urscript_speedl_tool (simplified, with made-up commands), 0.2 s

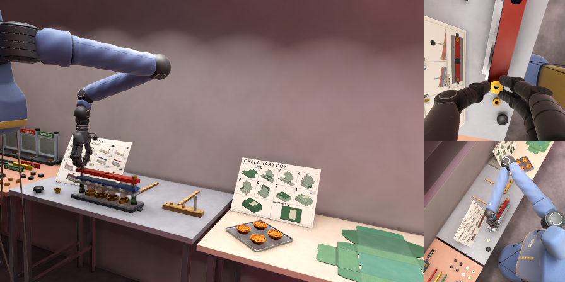R -650 438 1570, 0 100 0, -23 0 -97, 14, tips 0 -18 176, 15 18 178, -15 19 178. Base. Camera 1419, 1 17 99, 100 -7 0

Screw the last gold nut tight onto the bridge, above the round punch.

speedl(in_tool([0.007, 0.000, 0.000, -0.02, -0.01, 1.84]), a=5)
rq_move(255)
set_thumb([0.000, 0.000, 0.000])
set_index([0.000, 0.000, 0.000])
set_middle([0.000, 0.000, 0.000])
set_base([0.000, 0.000, 0.00])
